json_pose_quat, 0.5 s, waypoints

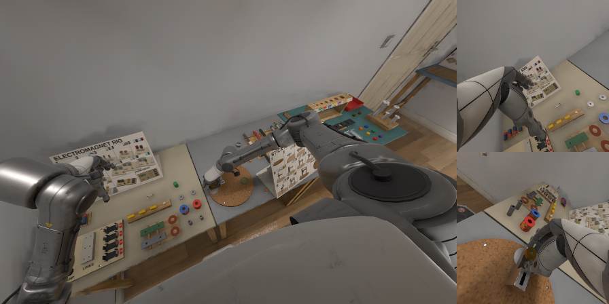R 498 -107 58, 2 0 -100, -7 100 0, 30, tips 15 27 134, 26 74 135, 7 74 135, -11 46 63. L 498 235 392, 0 0 -100, -100 0 0, 104, tips 9 10 133, 25 -112 135, 6 -113 135, -11 -113 131. Base. Head -24 52. Camera 125 -30 849, 56 -25 -79, -41 -91 0
{"right": {"position": [0.498, -0.107, 0.058], "rotation": [0.009, -0.035, 0.999, 0.000], "gripper": 0.030, "thumb": [0.015, 0.027, 0.134], "index": [0.026, 0.074, 0.135], "middle": [0.007, 0.074, 0.135], "ring": [-0.011, 0.046, 0.063]}, "left": {"position": [0.498, 0.235, 0.392], "rotation": [0.000, 0.707, -0.707, -0.001], "gripper": 0.104, "thumb": [0.009, 0.010, 0.133], "index": [0.025, -0.112, 0.135], "middle": [0.006, -0.113, 0.135], "ring": [-0.011, -0.113, 0.131]}, "base": [0.000, 0.000, 0.000], "head": [-0.420, 0.908]}

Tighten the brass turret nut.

{"right": {"position": [0.496, -0.105, 0.060], "rotation": [0.002, -0.480, 0.877, 0.003], "gripper": 0.023, "thumb": [0.016, 0.032, 0.134], "index": [0.026, 0.069, 0.135], "middle": [0.007, 0.069, 0.135], "ring": [-0.011, 0.043, 0.072]}, "left": {"position": [0.498, 0.234, 0.392], "rotation": [0.001, 0.707, -0.707, 0.000]}}
